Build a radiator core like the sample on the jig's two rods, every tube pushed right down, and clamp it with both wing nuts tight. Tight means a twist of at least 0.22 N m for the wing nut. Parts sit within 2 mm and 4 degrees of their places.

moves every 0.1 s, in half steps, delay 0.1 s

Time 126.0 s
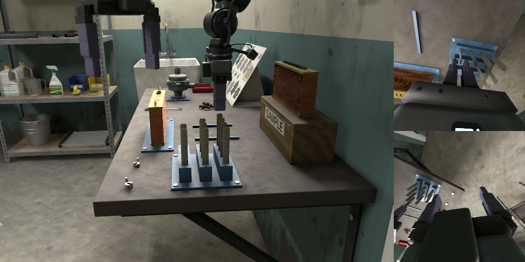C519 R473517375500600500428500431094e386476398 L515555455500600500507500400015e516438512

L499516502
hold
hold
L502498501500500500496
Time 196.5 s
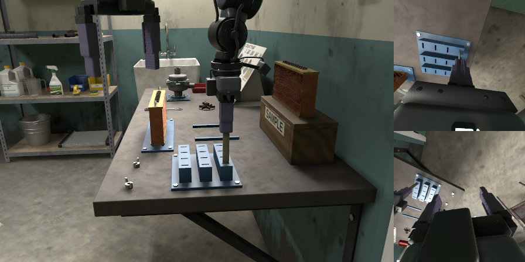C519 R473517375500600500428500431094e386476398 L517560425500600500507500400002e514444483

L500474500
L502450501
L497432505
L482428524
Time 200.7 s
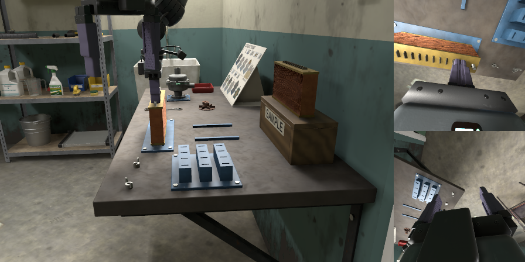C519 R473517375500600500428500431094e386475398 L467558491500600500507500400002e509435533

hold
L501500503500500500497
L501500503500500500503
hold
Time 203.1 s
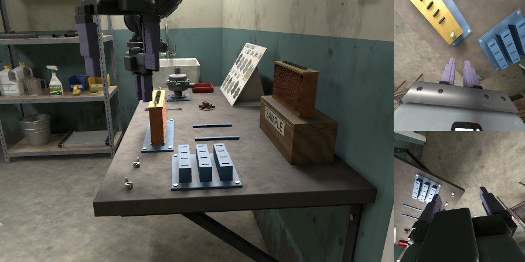C519 R473517375500600500428500431094e386476398 L462551468500600500570500428023e508446522

L491526459500462500504
L492538460500464500500
L492550460500464500503
L491562459500464500500e471542460
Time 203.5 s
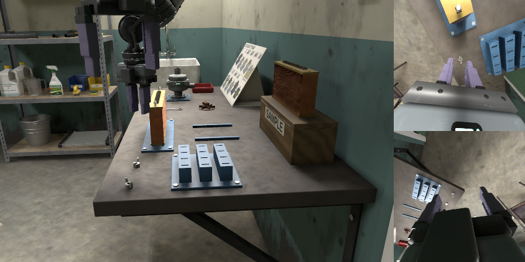C519 R473517375500600500428500431094e386476398 L460558458500600500589500455033e503454516

L491572459500464500500e467542458
L493572462500468500500
L493566470500472500503
L495548478498480499500
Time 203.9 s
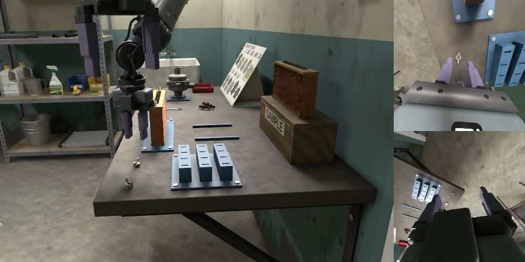C519 R473517375500600500428500431094e386476398 L458574449499600501598501480036e496463507

L496528488498488499500
L499512494
hold
hold
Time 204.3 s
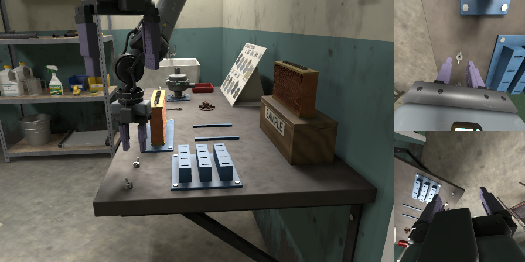C519 R473517375500600500428500431094e386476398 L457580447500600500599500488036e491467504

hold
L502510501500500500497
L500522500500500500496
L498538499
L500548500
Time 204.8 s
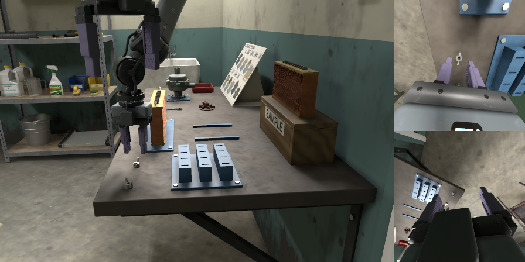C519 R473517375500600500428500431094e386476398 L458581447500600500599500488036e490468503

L500540500
L500524500
L500512500
hold
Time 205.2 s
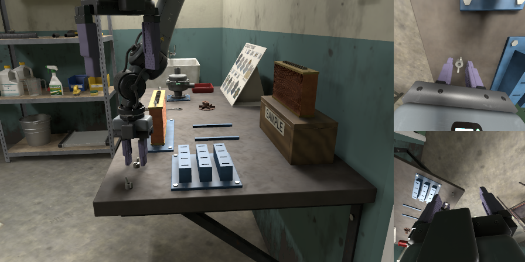C519 R473517375500600500428500431094e386476398 L457590446500600500599500488032e487471499

hold
L499498502500500500468
hold
L500500500
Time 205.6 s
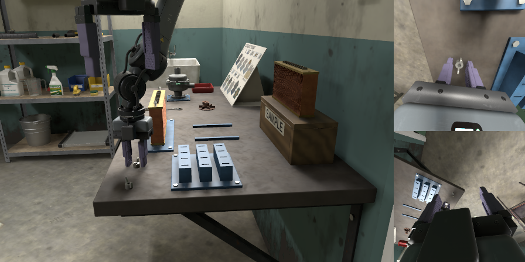C519 R473517375500600500428500431094e386476398 L457591447500600500599500488032e487471499

hold
hold
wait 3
L500490500
L500478500
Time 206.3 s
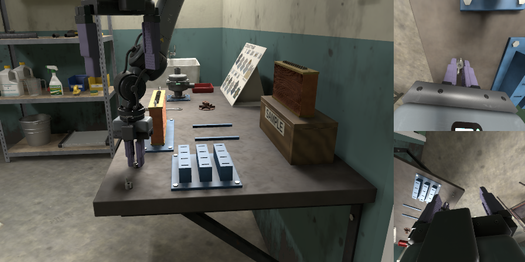C519 R473517375500600500428500431094e386476398 L457591447500600500599500488017e487471499

L502458501e522486514
L501438503e529480521
L504422509
L506412520
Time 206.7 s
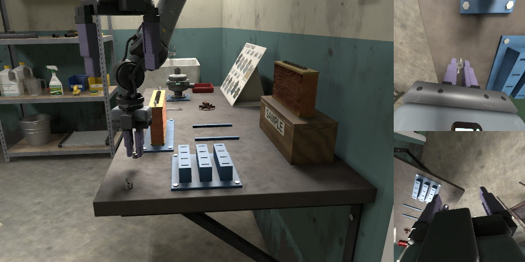C519 R473517375500600500428500431094e386476398 L457582447500600500599500488017e491468503

L511414535
L516422550
L519432564
L521440572
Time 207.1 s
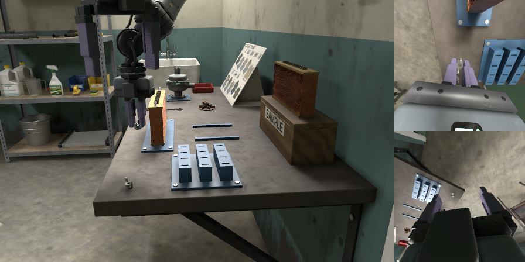C519 R473517375500600500428500431094e386476398 L460563454500600500599500488017e498460515

L522452580
L525464584
L522476578
L518488566
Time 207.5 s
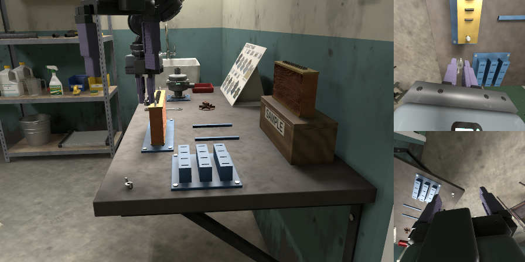C519 R473517375500600500428500431094e386476398 L465552471500600500599500488017e504446530

L513496546
L508498529
L503500514
hold
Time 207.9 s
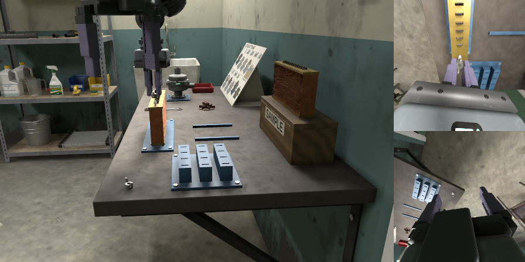C519 R473517375500600500428500431094e386476398 L468550482500600500599500487017e505437538

hold
hold
L501508498e503504492
L501516498e502508489
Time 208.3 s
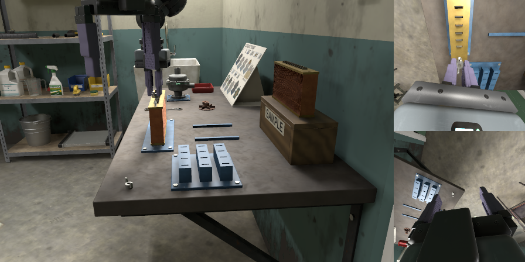C519 R473517375500600500428500431094e386476398 L468550483500600500599500488017e505437538

L500520500
L499520502
L500518500
L500516500500506500500
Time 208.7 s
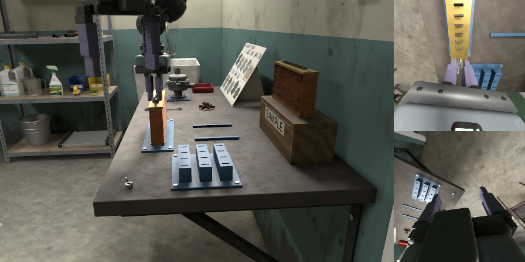C519 R473517375500600500428500431094e386476398 L468555483500600500599500488017e505439536

L500508500500544500500
L500504500500584500500
L500504500500602500500
L500504500500596500500
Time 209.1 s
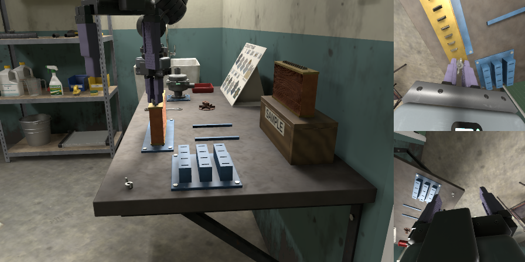C519 R473517375500600500428500431094e386476398 L468556483500600500585500447017e505439535

L500504500500560500500
hold
hold
hold
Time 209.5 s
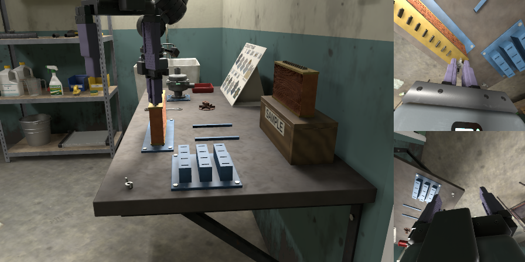C519 R473517375500600500428500431094e386476398 L468556483500600500561500420017e506439534

L500504500500500500521
hold
hold
hold
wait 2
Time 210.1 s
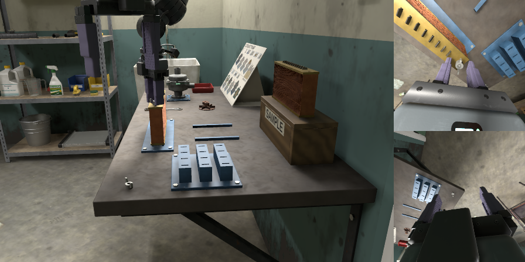C519 R473517375500600500428500431094e386476398 L468556483500600500561500420038e506439533

L488494497500498500500
L464488494500494500500
L453488499500492500500
L460494508500490500500e494508498
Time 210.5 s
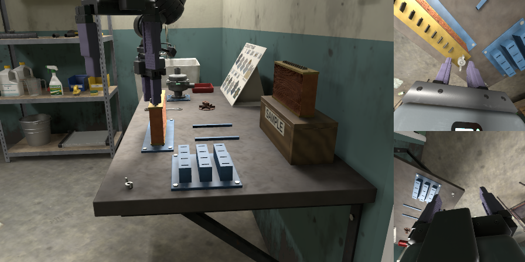C519 R473517375500600500428500431094e386476398 L464555482500600500562500422038e506440533

L474500522500490500500
L487500535500490500500
L503500544502490501500
L523500543502490501500
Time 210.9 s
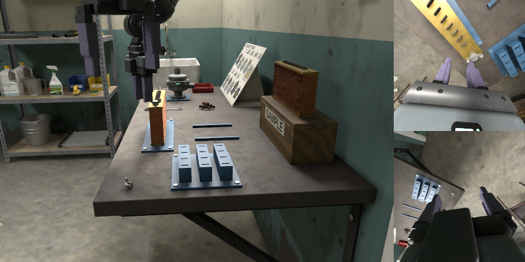C519 R473517374500600500428500431094e386476398 L458554486500600500568499427038e505440535

L538500534501490498500
L545502522501490498500
L537502497500488500500
L528500478500488500500
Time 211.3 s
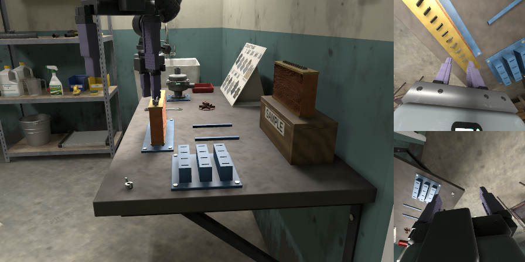C519 R473517375500600500428500431094e386476398 L464554492500600500573500431038e506434539

L515500465500490500500
L504500453499490497500
L484500450499490497500
L462500455497490501500
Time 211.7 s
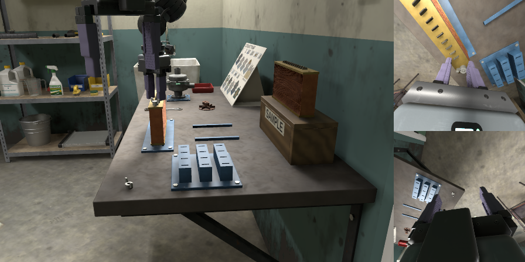C519 R473517375500600500428500431094e386476398 L468555488500600501578501437037e506436536

L456500472499490502500
L461500494500490500500
L469502511500490500500
L478502531500490500500
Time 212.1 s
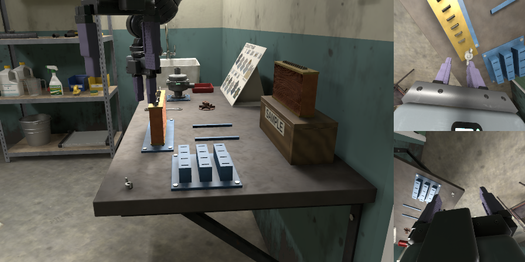C519 R473517374500600500428500431094e386476398 L460555480501600500583499445038e504443533

L492500542502490501500
L509500549502490501500
L525500542500490500500e510466518
L536500532500490500500
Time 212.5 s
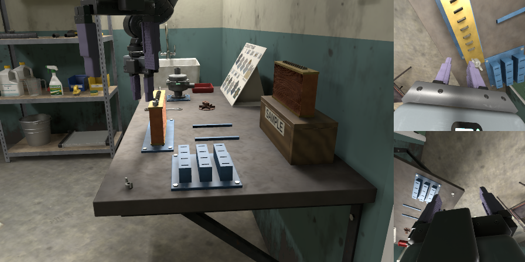C519 R473517374500600500428500431094e386476398 L458555487500600500587500451038e503440537

L538500507500490500500
L534502488500490500500
L525502471501490498500
L514500455501488498500
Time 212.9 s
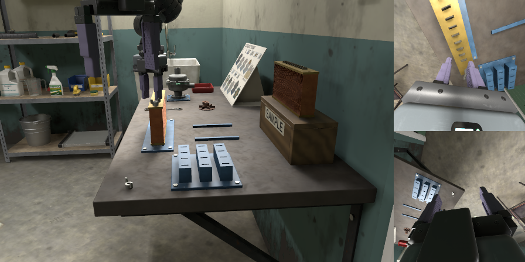C519 R472517375500600500428500431094e386475398 L465555490499600500591501458037e505435539

L495500447500488500500
L478500446498490499500
L466500460498490499500
L463500484500490500500
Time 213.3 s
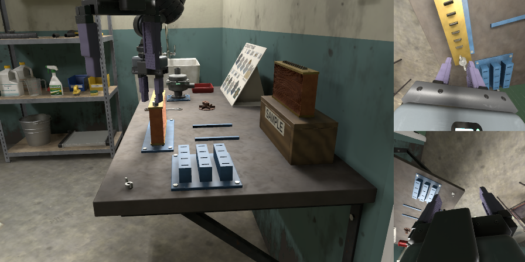C519 R473517375500600500428500431094e386475398 L465555481500600500594500466038e505441533

L466500505500492500500
L471500524499492502500
L483500539499490502500
L499502549500490500500
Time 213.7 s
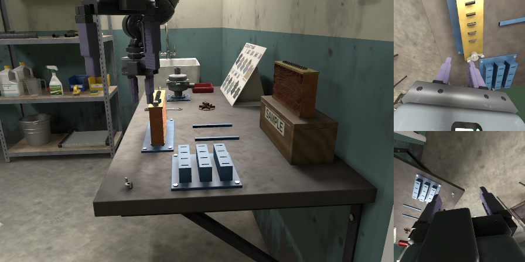C519 R473517374500600500428500431094e386475398 L458555480500600500596499473038e503444533

L512502548502490501500
L526500540502490501500
L534500517500490500500
L535500496500490500500
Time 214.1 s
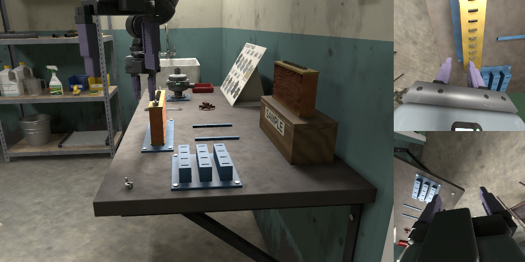C519 R473517375500600500428500431094e386475398 L460555489500600500598500481038e503438539

L532500480501488498500
L526500462499488497500
L516500460498492499500
L505500473
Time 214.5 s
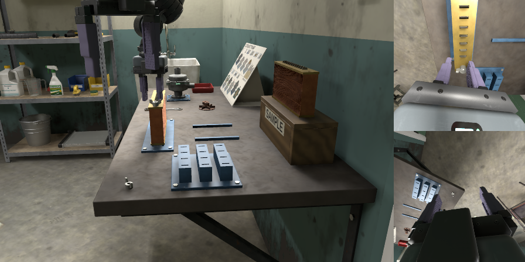C519 R473517375500600500428500431094e386475398 L466555486500600501599500489038e504438537

hold
L500500500
hold
L496500488500498500500e503508488
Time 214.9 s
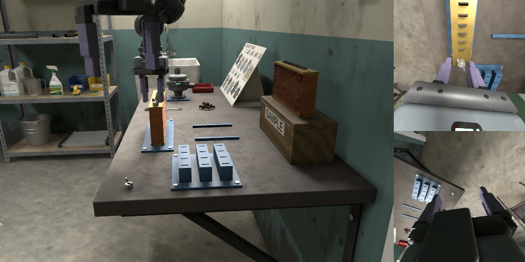C519 R473517375500600500428500431094e386475398 L466555483500600500599500490038e504440536

L488500471500494500500e501522477
L479500463500490500500
L469502474500490500500
L465502495500490500500
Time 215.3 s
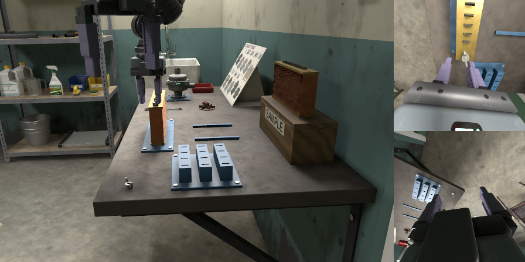C519 R473517375500600500428500431094e386476398 L464555478500600500600500495038e504443533

L466500516500490500500
L471500534501490503500
L484502547501490503500
L499502549500490500500
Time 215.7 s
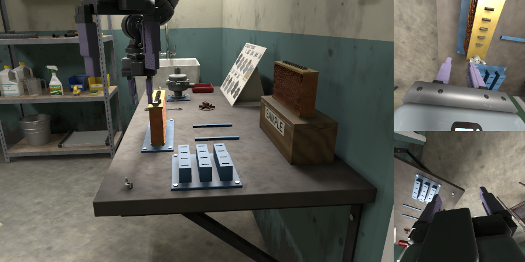C519 R473517374500600500428500431094e386476398 L458555480500600500600500502038e502445534

L513500546500490500500
L526500526500490500500
L535500508500490500500
L534500488500490500500
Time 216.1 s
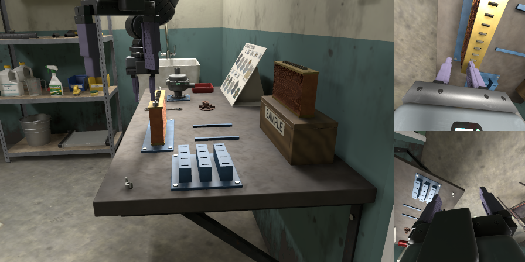C519 R473517375500600500428500431094e386476398 L459555488500600500600500509038e502439539

L531502470501488498500
L525504464501490498491
L523508474
L517508492498500499462
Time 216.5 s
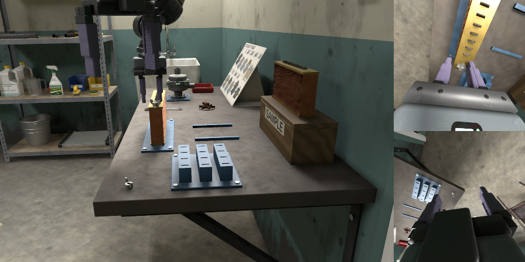C519 R473517375500600500428500431094e386476398 L466556484500600501598500518038e503440537

hold
hold
hold
hold
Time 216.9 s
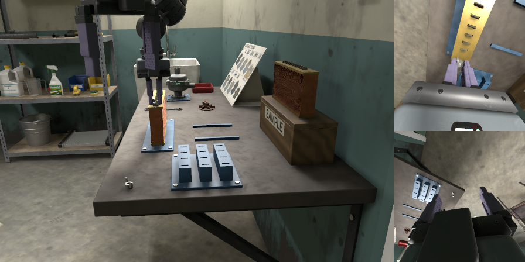C519 R473517375500600500428500431094e386476398 L468557483500600500598500518016e503440536

hold
L499500502500520500500
L499500502500558500500
L499500502502584501500e515496484
L500500500502590501500
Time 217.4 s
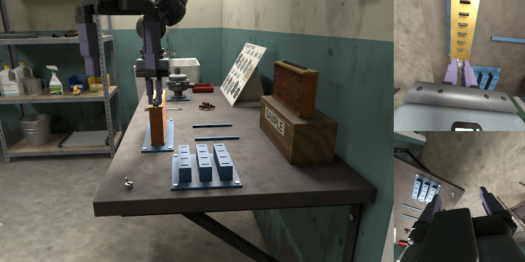C519 R473517375500600500428500431094e386476398 L468557483500600500599500488016e504440536

L500500500500590500500
L500500500500590500500
L502500501500590500500
L502500501500590500500
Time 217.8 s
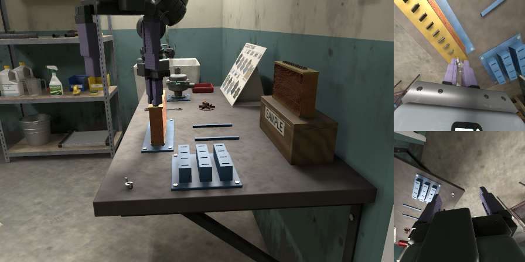C519 R473517375500600500428500431094e386476398 L468557483500600500569500428016e507439533

L502500501500590500500e513494482
L500500500500592500500
L500500500500572500500
L500500500500536500500
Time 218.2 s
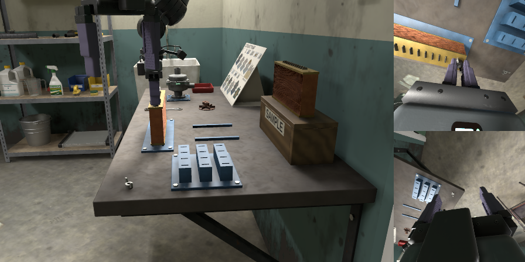C519 R473517375500600500428500431094e386476398 L468557483500600500510500401016e509438530

hold
hold
L500500500500504500520
hold
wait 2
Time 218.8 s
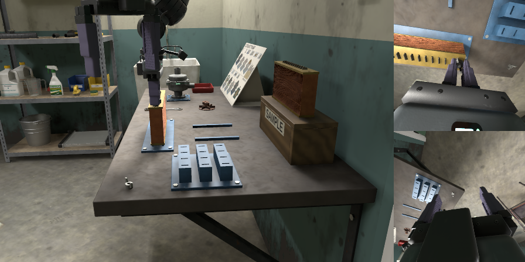C519 R473517375500600500428500431094e386476398 L468557483500600500502500400016e510438529

L501500498
hold
L500498500
L500490500
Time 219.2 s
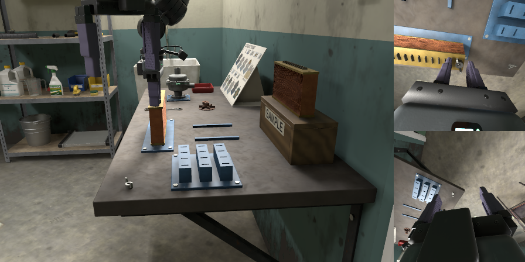C519 R473517375500600500428500431094e386476398 L468557483500600500501500400036e510438529

L500478500
L500456496498502499500
L499444487500506500500
L495466459500518500500
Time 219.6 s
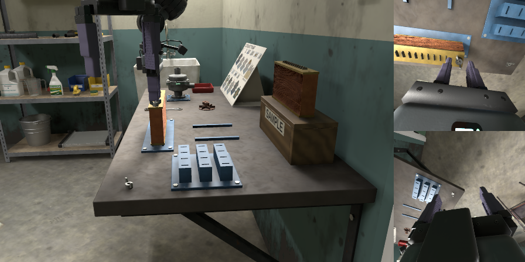C519 R473517375500600500428500431094e386476398 L468551482500600500500500400036e510435531

L491498428500528500500
L486524418500532500500
L489542417501534498500
L490548418501536498500e492554408
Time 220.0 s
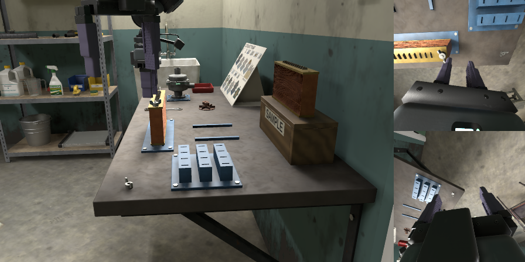C519 R473517374500600500428500431094e386476398 L466549469500600500481499402036e512441521

L487548416500534500500e490546408
L489548417500534500500
L486548420500534500500
L488546419500534500500
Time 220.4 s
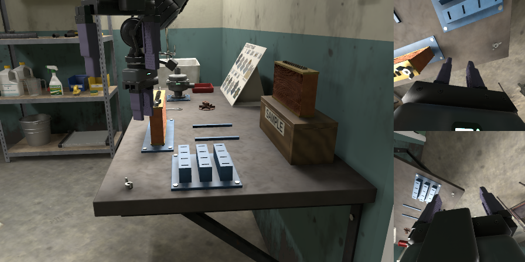C519 R473517375500600500428500431094e386476398 L463560451500600500456500410036e509452501

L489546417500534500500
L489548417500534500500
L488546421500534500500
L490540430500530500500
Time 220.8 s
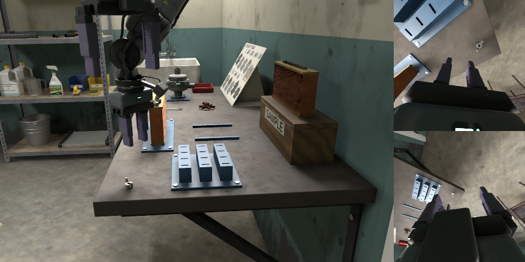C519 R473517375500600500428500431094e386476398 L461571432500600500433500425036e501459481

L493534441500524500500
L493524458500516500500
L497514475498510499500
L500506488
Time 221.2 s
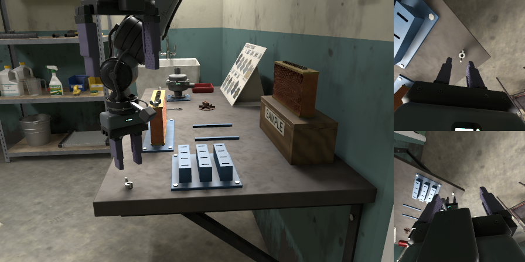C519 R473517375500600500428500431094e386476398 L459579419500600501420501439036e493462467

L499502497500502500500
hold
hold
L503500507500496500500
